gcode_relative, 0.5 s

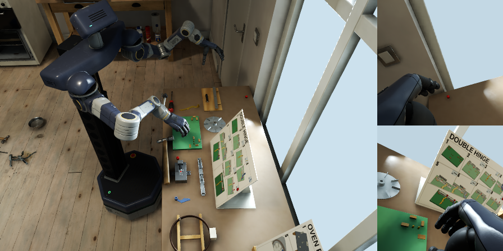R 454 -5 986, 11 11 -99, 99 8 12, 31, tips 15 24 124, 21 70 125, 4 70 125, -12 71 122, -28 70 110. L 487 420 1173, 28 -21 -93, -82 -56 -12, 96, tips 15 12 123, 21 -106 124, 4 -106 125, -13 -107 122, -28 -104 102. Base. Camera 841 -892 2077, -24 63 -74, 93 36 0

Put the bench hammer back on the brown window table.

T1 G91 G1 X-63.3 Y-30.5 Z-27.3 A3.0 B-4.8 C16.7 S34.8
T1 M100 (little) 0.5 2.3 0.0
